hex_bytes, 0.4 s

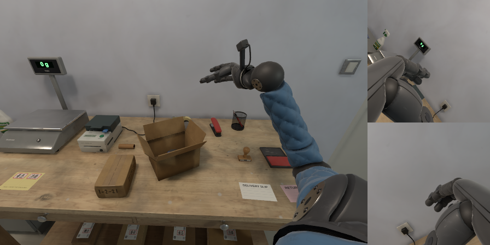R 93 147 580, -80 35 48, 49 -7 87, 77, tips 17 0 124, 28 92 125, 6 94 125, -17 94 121. L -329 74 186, 56 15 81, 82 1 -57, 96, tips 17 13 122, 29 -106 124, 6 -107 125, -18 -107 121. Camera 558, 0 50 86, 100 0 0

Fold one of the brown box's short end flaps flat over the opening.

41991EA3EA885B870752480282E7FF8057AF8018007B18008077B17FF8008007FF801800800000800800800800800800800800800800800800
